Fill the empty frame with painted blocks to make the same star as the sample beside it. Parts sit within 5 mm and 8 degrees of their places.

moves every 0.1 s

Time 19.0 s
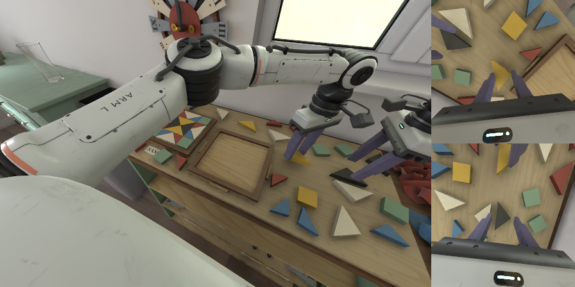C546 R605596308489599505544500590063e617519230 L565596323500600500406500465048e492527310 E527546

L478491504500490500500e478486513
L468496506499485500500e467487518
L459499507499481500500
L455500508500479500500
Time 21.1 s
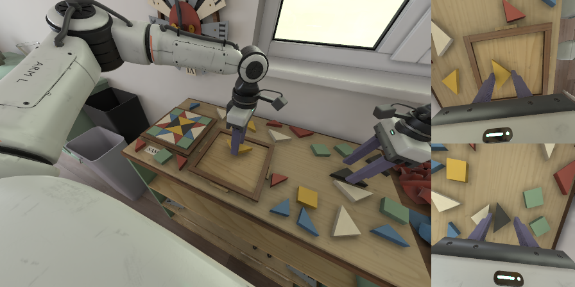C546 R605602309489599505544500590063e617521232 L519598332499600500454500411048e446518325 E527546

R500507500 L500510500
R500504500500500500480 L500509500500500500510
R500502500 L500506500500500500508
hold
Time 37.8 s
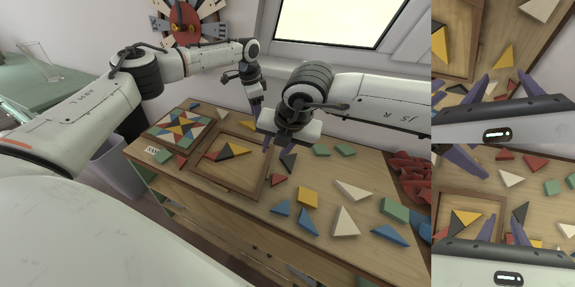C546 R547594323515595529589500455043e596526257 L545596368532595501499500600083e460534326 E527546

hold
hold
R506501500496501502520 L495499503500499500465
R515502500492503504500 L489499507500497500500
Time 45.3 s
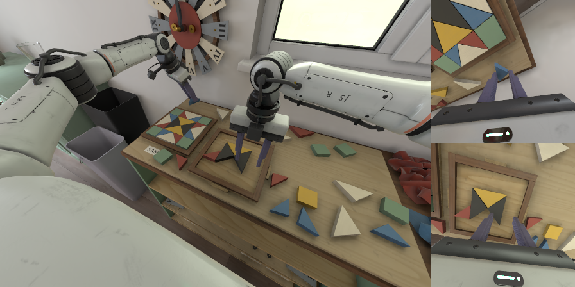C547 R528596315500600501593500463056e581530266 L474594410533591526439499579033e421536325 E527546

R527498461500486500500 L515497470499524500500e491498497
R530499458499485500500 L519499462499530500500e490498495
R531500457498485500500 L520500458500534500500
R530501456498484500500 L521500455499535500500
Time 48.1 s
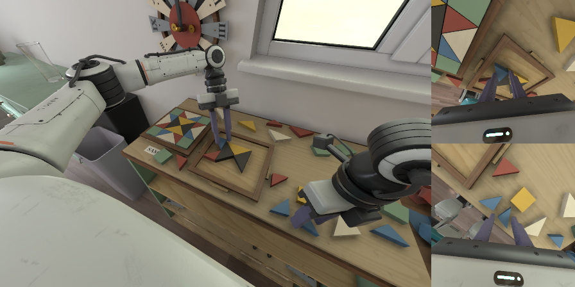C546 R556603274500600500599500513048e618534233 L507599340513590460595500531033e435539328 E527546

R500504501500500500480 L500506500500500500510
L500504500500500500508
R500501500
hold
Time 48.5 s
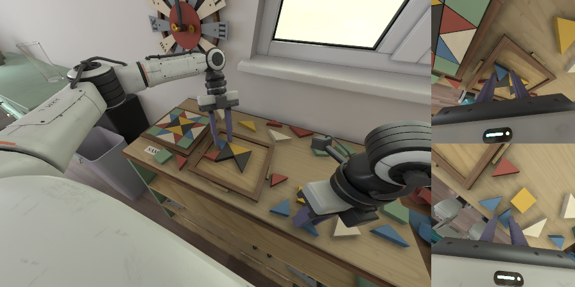C546 R556604274500600500599500513033e618535233 L508600340513590459595500531041e435540328 E527546

hold
hold
R500499500 L500499500
R500494500 L500496500
R500488500 L501491501501499500500
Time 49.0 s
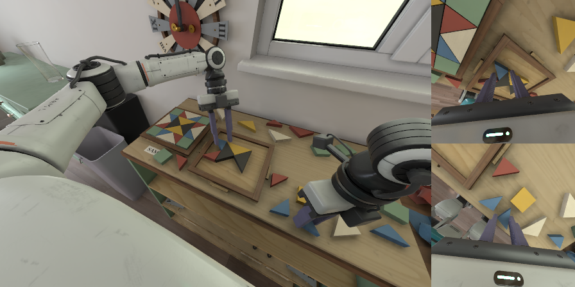C547 R556602274500600500599500513033e618534233 L508599340513591460595500531041e435540328 E527546

R499482501 L505487504501495500500
R498480503 L510487508501490500540
R493485509500498500500 L518490514501482501540
R486491516500497500500 L525494520501475501540e508492500
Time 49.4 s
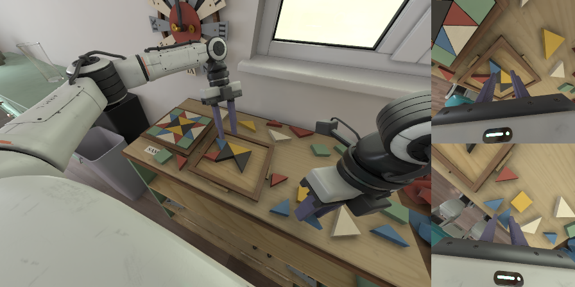C546 R554595277500600500599500515033e617531234 L514594345520591465587500550043e436538328 E527546

R479496525500497500500 L529497523502471501540
R474499532500496500500 L531500525502469502530
R471501535500495501500 L532500526502468502500
R470501536501495501500 L533500525502468502500
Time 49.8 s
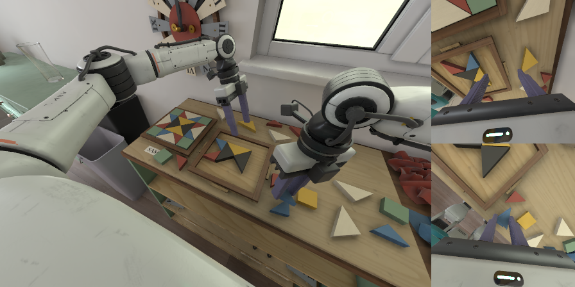C547 R542595290500600499598500521033e607530248 L527594355531593479555500584083e443536328 E527546

R469500536501495500500 L532500525502468502500
R470501536501495500500 L531502525502469502500e524494498
R473503534501495500500 L529504523501471502500e525494496
R477504529501496501500 L525505519501475501500e525496497
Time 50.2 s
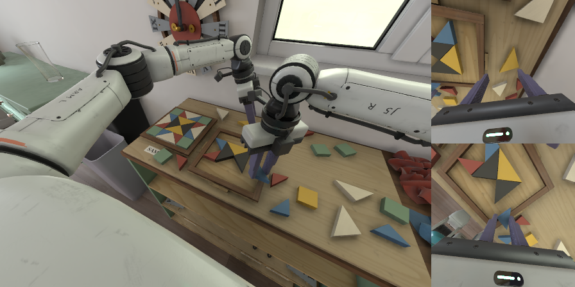C547 R530595305500600499596500528033e592530260 L540595365533594495513500599083e454533327 E527546

R483503520501497501500 L518505514501483501500
R490503512 L510504509500490501500
R496502506 L505502504500495500500
R499501502501500500500 L501501501
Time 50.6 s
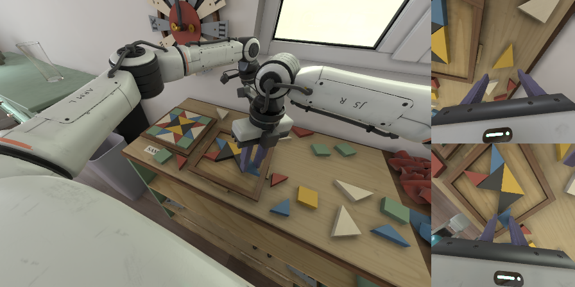C547 R526596310500600500595500530033e585531264 L545596369533595500499500600083e461533326 E527546

hold
hold
R501499501500499500500 L500504500
R502500502 L499507500
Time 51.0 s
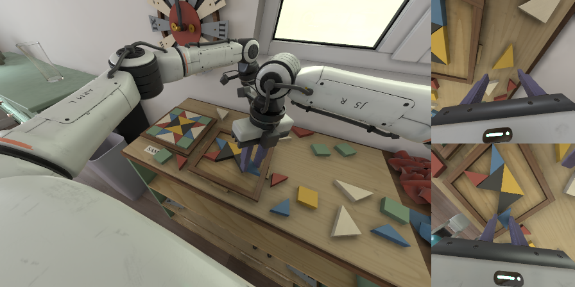C546 R527596310500600500595500531033e586531264 L544597368533594500499500600083e460533326 E527546

R501502501500499500500 L498509500
R501504500 L498509500
R500505500 L499509500
R499505501 L500508500
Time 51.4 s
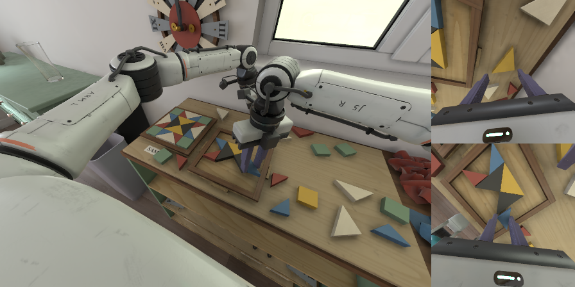C546 R527597311500600500595500532033e586532264 L544601368533594500499500600083e459535327 E527546

R499504501 L500507500
R499504501 L500505500
R499505500 L500504499
R499506500 L500503500
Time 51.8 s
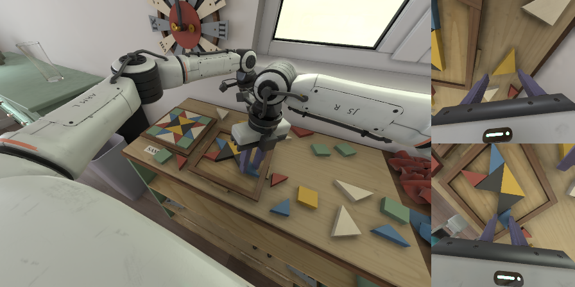C546 R526599311500600500595500532033e585533264 L544603368533594500499500600083e459536327 E527546

R500504500
hold
hold
R500500500500500500510 L500500499500500500480
R500500500500500500508
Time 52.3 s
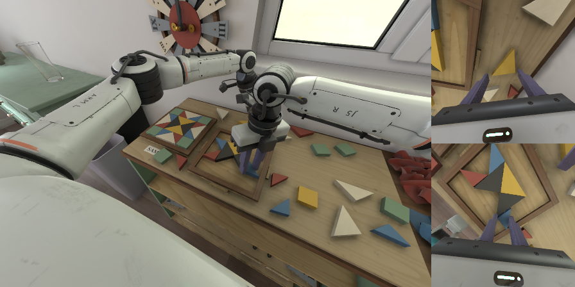C546 R526600311500600500595500532033e585533264 L544603368533594500499500600083e459537327 E527546

hold
hold
hold
hold
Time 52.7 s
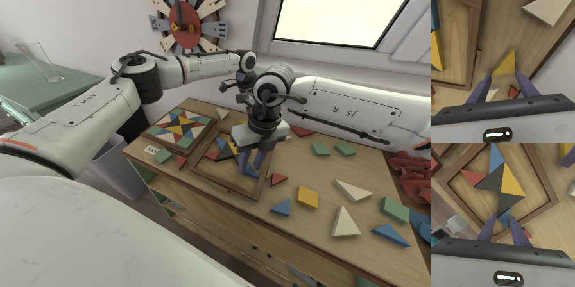C546 R526600311500600500595500532041e585533264 L544603368533594500499500600068e459537327 E527546

L500499500500500500495
R500497500 L500494500
R502493499 L500487500
R507489496500498500500 L500481499
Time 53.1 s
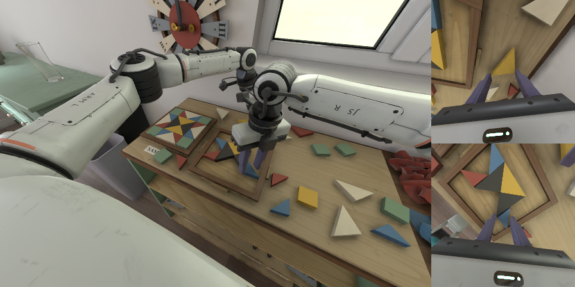C547 R527599311500600500595500532041e586533264 L544601368533594500499500600068e459535327 E527546

R514489493500496500507 L499480497500499500500
R524492487501494500500 L495485489500498500500e486486501
R533495482502492501500 L491491481500497500500e477487502
R539497479502489501500 L486496471500495501500
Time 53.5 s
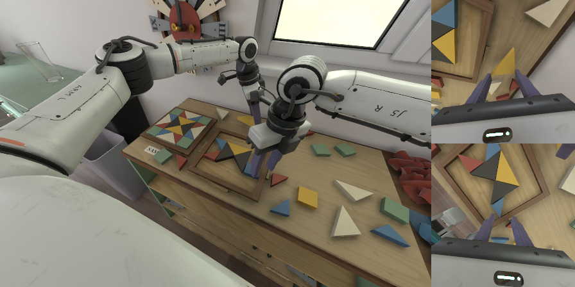C547 R537595305499600502592500540048e596531258 L542594364533594502496499600068e453531327 E527546

R542500477501488501500 L482499463499494501500
R543500477501489501500e536501465 L480500459499494500500
R543500477501489500500e534501462 L480500457499493500500
R543500476501489500500e531501459 L480500456499493500500
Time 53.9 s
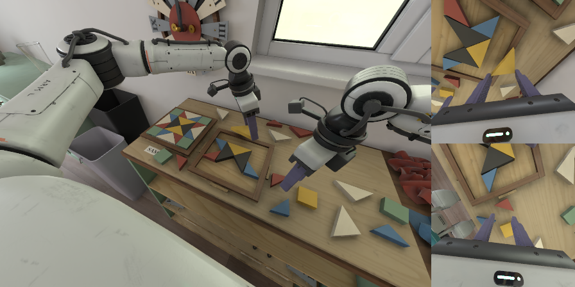C547 R555595295497600505583500555048e612532242 L533594347533594506486499599068e438527327 E527546

R544501476500489501500 L480501456499493500500
R544500477500488501500 L480501457499493500500
R543500477501488501500 L481501458499494501500e483490495
R543500477501489501500 L482503461499494501500e488492496
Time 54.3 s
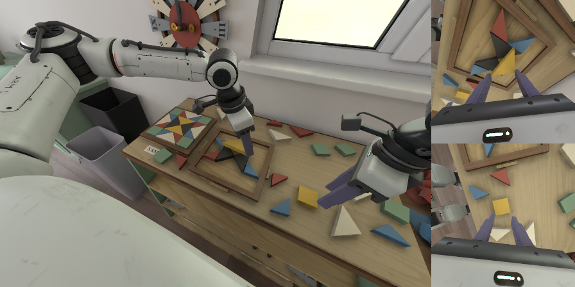C547 R574595285494600506572500569048e623534222 L525594328532594509476499597068e428524325 E527546

R544500476501489501500 L485504467499495501500e492495497
R544500477501488501500 L489504477499496500500e494499498
R542501477500488501500 L493503486
R538502479500490501500 L497501493
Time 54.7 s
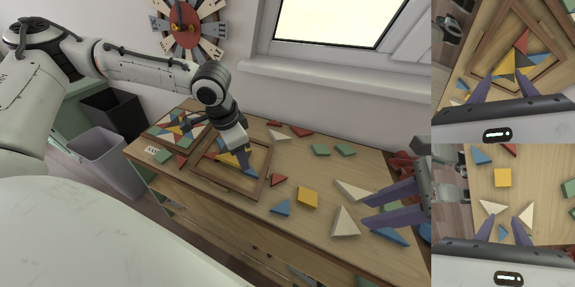C546 R593595274491599506559500580048e628537202 L519596318532594510470500595068e425523324 E527546

R533503483501492501500 L499501498500500501500
R524502488500494500500
R515501492500496500500
R506501497
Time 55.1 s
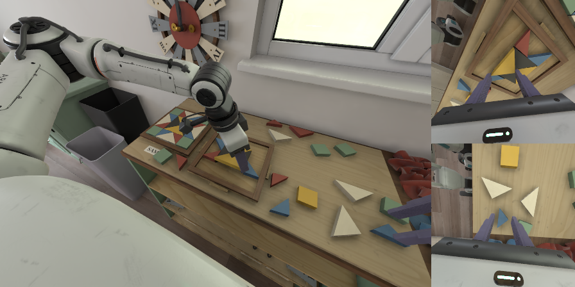C546 R604596269489599506551500586048e628538192 L519596317531595510470500595068e425523324 E527546

R502501499
hold
R500500500
R500501500
R500505501 L500502500500499500500
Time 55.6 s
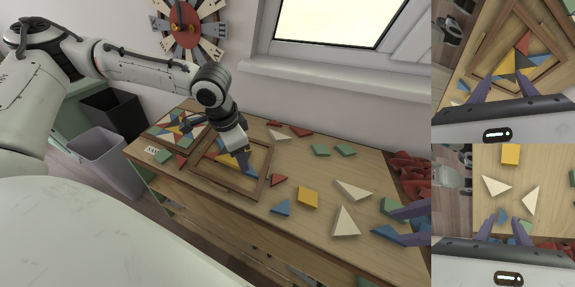C546 R604596268489599506551500586048e628538191 L519596317531595510470500595068e425523324 E527546

R500511502500499500500 L500504501500498500500
R500514502 L500507501500498500500
R500514501 L501508502
R500510500 L502505502
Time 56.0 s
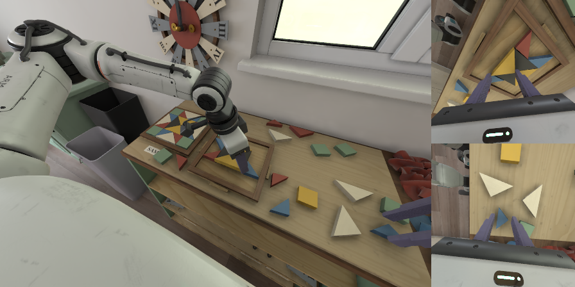C547 R604602269489599506550500586048e628540192 L519598318531595511467500595068e426524325 E527546

R500506500 L502503503
hold
L501500500
R500500500500500500480 L501500500500500500510
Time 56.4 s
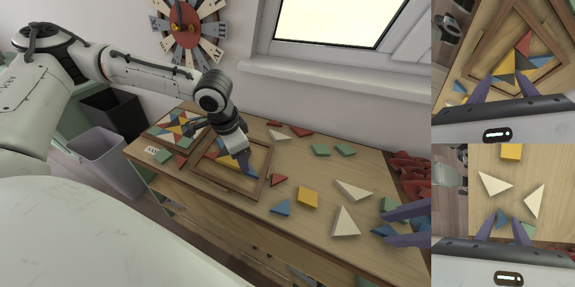C547 R604603269489599506550500586048e628540191 L520599318531595511467500595068e427525325 E527546

L500500500500500500508
hold
hold
hold
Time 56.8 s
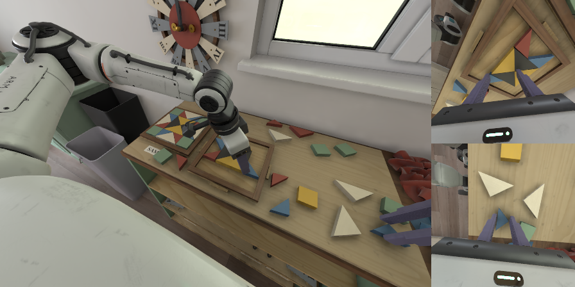C546 R604603269489599506550500586033e628540192 L520599318531595511467500595076e426525325 E527546

hold
R500499500 L500499500
R500494500 L500496500
R500488500 L498493500
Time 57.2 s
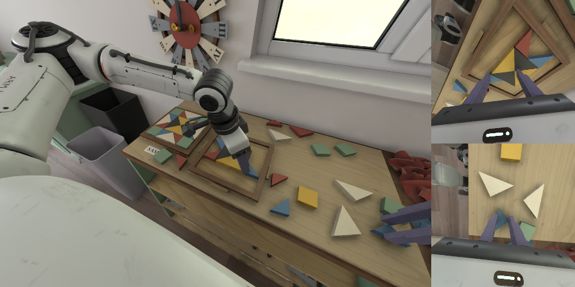C547 R604602269489599506550500586033e628540192 L520599318530595511467500595076e426524325 E527546

R499482501 L492490501500498501500
R496480502500499500500 L485489502499496502487
R487485505499497500500 L473491504498494503500
R477491510500495500500e499493520 L463495506498491505500
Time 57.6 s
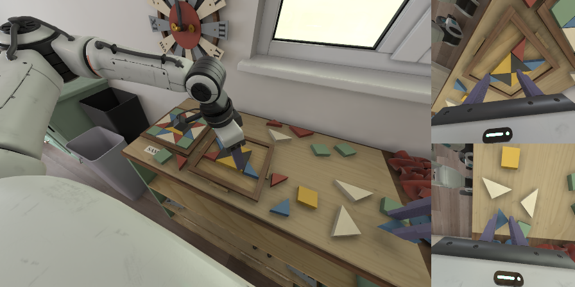C546 R602595270489599506549500587033e628538194 L513594319527595511462500593076e421523323 E527546

R465496516500492500500 L456499507497489506500
R457499519500490500500 L452500507497489507500e467499486
R451501521500489500500 L450501507496489507500
R450501522500489500500 L451500507496488507500
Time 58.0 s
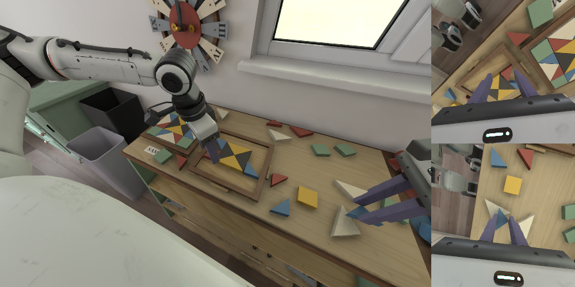C546 R584594278489599504536500593033e627536210 L493594322517598511447500585063e406524317 E527546

R449500522500488501500 L451500507496488506500
R449500522501488501500 L451500507496488506500
R449500522501489500500e479495546 L451501507495488506500
R450500522501489500500 L452502507495488506500
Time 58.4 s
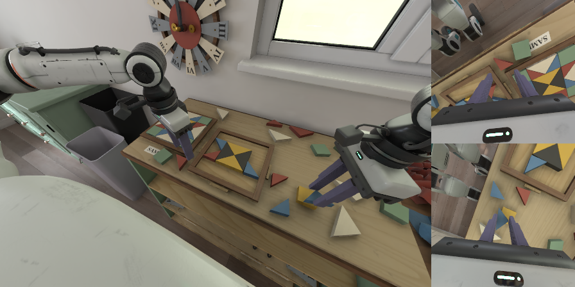C546 R562594288489599502519500598033e619535231 L472594326507600506433500574063e393529308 E527546

R450500522500488501500 L456503507496490505500
R450500522500488501500 L463504506496491505500
R450499522501489501500 L474504504497494504500
R450500522501489500500 L484504502498496502500
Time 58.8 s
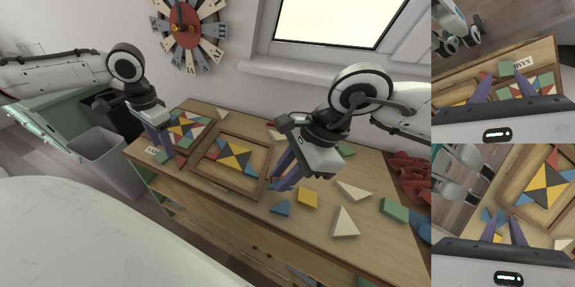C547 R540594298488599500501500600033e606534250 L456596328501600501424500565063e385533301 E527546

R449500522501488500500 L492502501
R449500522501488500500
R450500522501489501500
R451501522501489501500
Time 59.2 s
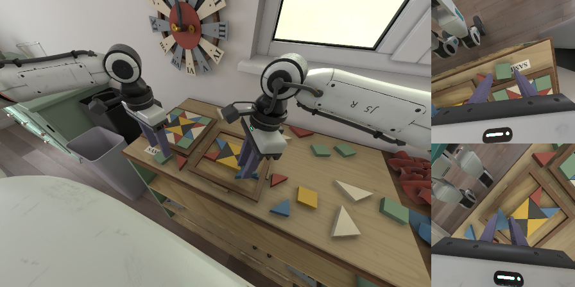C547 R518594307488599497484501599033e586534264 L454596328500600500423500563063e384534300 E527546

R455502520501490501500
R462503517501491500500
R474504513501494500500
R484503508501496501500
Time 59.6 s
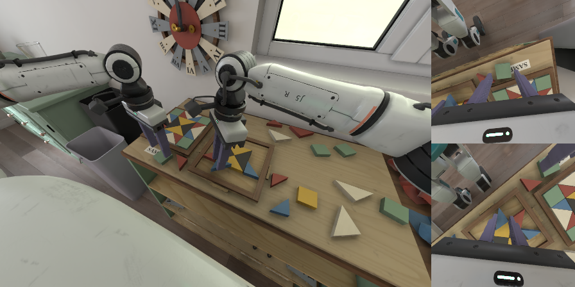C547 R501596315489599496471501596033e568534271 L454596328500600500423500563063e384534300 E527546

R493501504
hold
hold
hold
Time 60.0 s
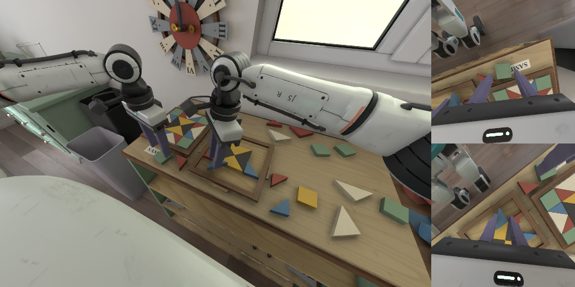C546 R499596316488599497469500595033e566535271 L454596328500600500423500563063e384534300 E527546

R501503500 L499505500
R502505501 L499509500
R502506501 L499511500
R501505501 L499511500
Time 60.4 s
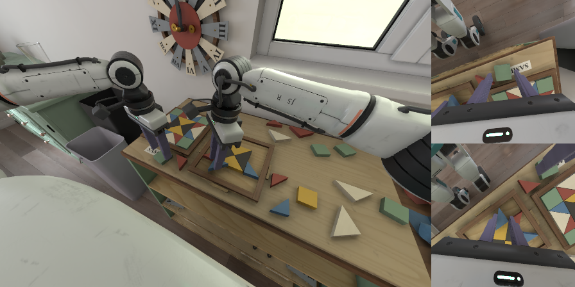C547 R500598316488599496469500595033e566536271 L453600328500600500423500563063e384535300 E527546

R501504501 L499510500
R501503501 L499508500
R501504500 L500506500
R500505500 L501505500
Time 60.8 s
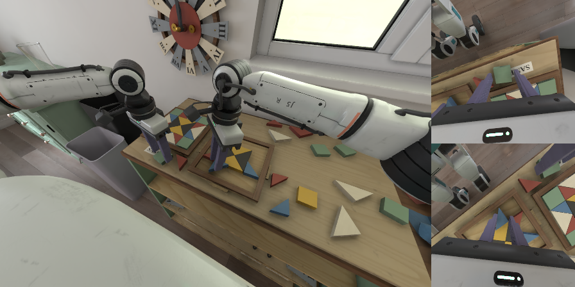C546 R500600316488599496469500595033e567537271 L453603328500600500423500563063e384536300 E527546

R500504500
hold
hold
R500500500500500499510 L500500500500500500480
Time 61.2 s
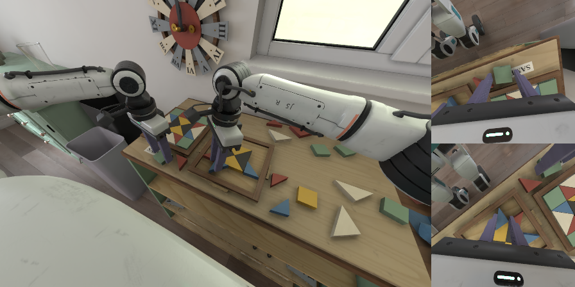C546 R500600316488599496469500595033e567537271 L453604328500600500423500563063e384536300 E527546

R500500500500500499508
R499500500500500500500
hold
hold
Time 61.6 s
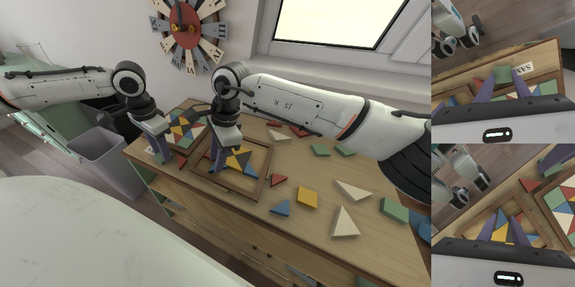C546 R500600316488599496469500595041e566537271 L453604328500600500423500563048e384536300 E527546

hold
R500499500 L499499500
R501496500 L499494500
R502493499 L500487499
R506491495 L502482499
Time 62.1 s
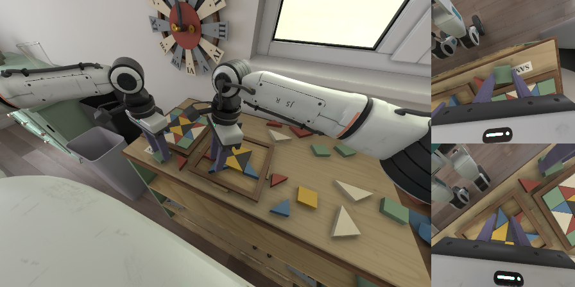C547 R501599316488599496469500595041e567536271 L453601328500600500423500563048e384535300 E527546

R513490490500499499507 L505480499500499500500
R523491483500497498500 L513484497500498500500
R531495477501496498500 L522491494500497501500e514486515
R536498472501496497500 L534496491500495500500e525481522
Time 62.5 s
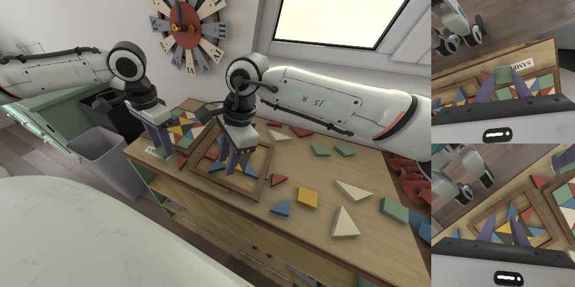C547 R510595309491600497466499594047e577534268 L459595327500600500421500561048e388532304 E527546

R539500470500496497500 L543499489500493500500
R541500469500496497500 L547501487500492499500
R541500469500496497500 L548501487500492499500
R541500469501496497500e538495473 L544502488499493499500
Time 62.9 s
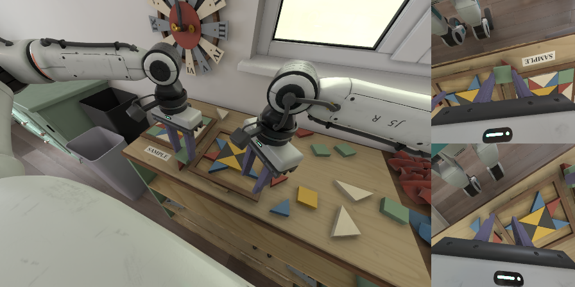C547 R527595296495600499461499592048e595533259 L478594321499600501414499552048e404524315 E527546

R540501470501496497500 L538504490499494499500
R536502472500496497500 L527504493500496499500
R531502476500497497500 L516503496e517495506
R522502483499498498500 L507502498500499499500e507494501
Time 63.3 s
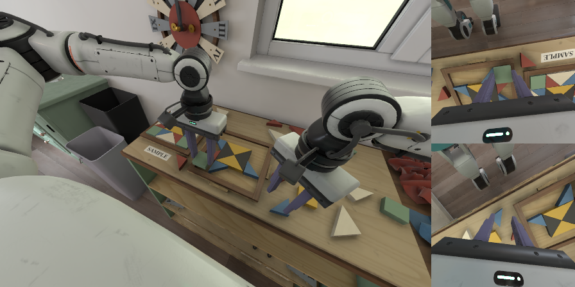C547 R542596284499600501456499590048e608532246 L490596318499600500411499546048e416521321 E527546

R513502489499498499500 L502500500e502498500
R506502495
hold
hold
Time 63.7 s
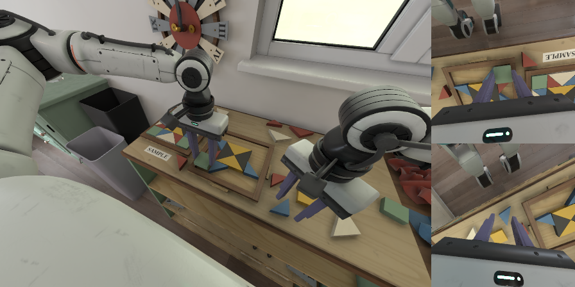C546 R546596281500600500454500589048e611533243 L491596318500600500411500546048e416521321 E527546

hold
R500504501 L499502499
R500508501 L498504499
R499511501 L498506500
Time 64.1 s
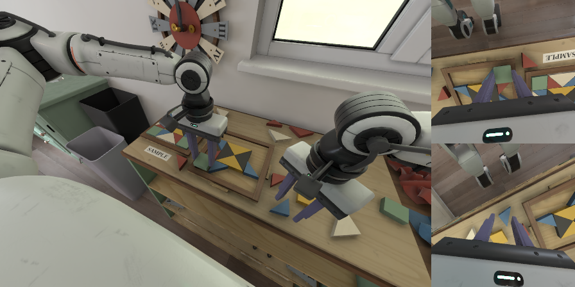C546 R546599281500600500454500589048e611534243 L490597318500600500411500546048e416521321 E527546

R499511501 L500505501
R500510501 L502504501
R500508500 L503503500
R500506500 L502505500
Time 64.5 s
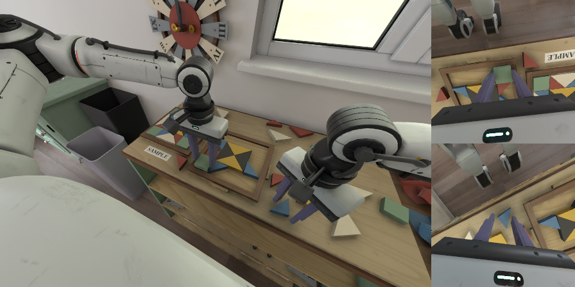C547 R546603281500600500454500589048e611536244 L491599318500600500411500546048e417522321 E527546

R500504500500500500480 L500506500500500500510
L499504500500500500508
hold
L500500500
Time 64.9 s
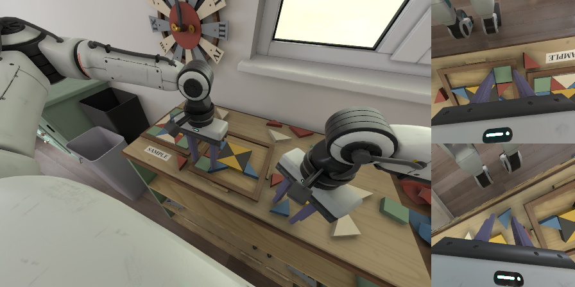C546 R546604281500600500454500589036e611537244 L491601318500600500411500546056e417523321 E527546

hold
hold
R500499500
R500494500 L500497500
R500488500 L499494500500499500500
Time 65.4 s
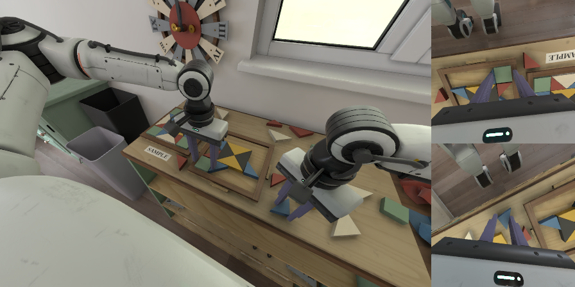C547 R546602281500600500454500589033e611536244 L491600318500600500411500546056e417523321 E527546

R500483501 L496491501500495500500
R499480504 L491489502500490500488
R497485511500501500500 L485492504500482500500
R494492520500502500500 L479496505500476500500
